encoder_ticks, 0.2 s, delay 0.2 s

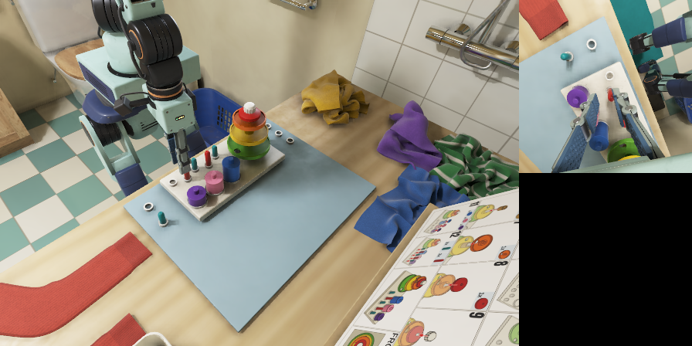R joints 42 16 28 131 -12 36 -87, 365 -101 112, 0 1 -100, -99 16 0, 28. Torso joints 364. Base. Camera 839 -351 634, -46 50 -74, 70 71 4
2529,2230,2361,3533,1914,2458,1061,28,364,0,0,2048

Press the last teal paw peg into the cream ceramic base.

2576,2310,2327,3404,1890,2513,976,28,364,0,0,2048
